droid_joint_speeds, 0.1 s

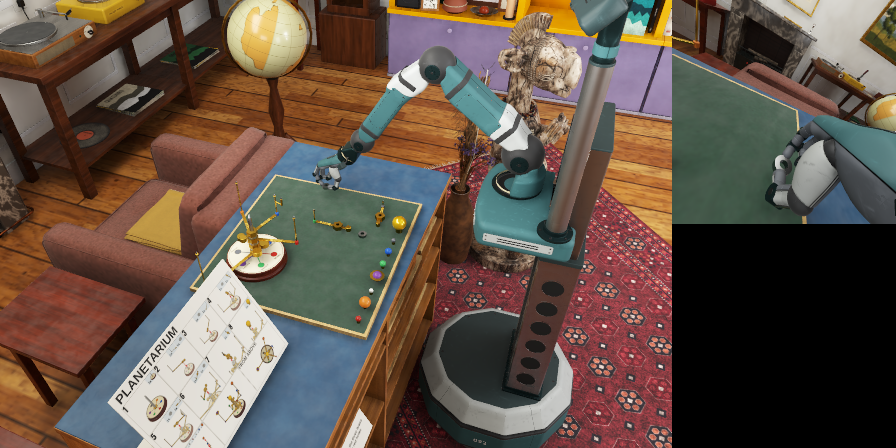R joints 3 43 106 -8 19, 659 -3 54, 6 20 -98, 95 -31 0, 10, tips 18 29 107, 18 63 109, 6 44 67. Torso joints 668. Base. Camera 32 1404 1241, 29 -69 -66, -93 -36 -4

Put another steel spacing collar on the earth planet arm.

[-0.21, -0.14, -0.17, 0.31, -0.02, 1.00, 0.000, 0.000, 0.000, 0.000, 0.000, 0.000, 0.000, 0.000, 0.000, 0.000, 0.000, 0.000, 0.00]
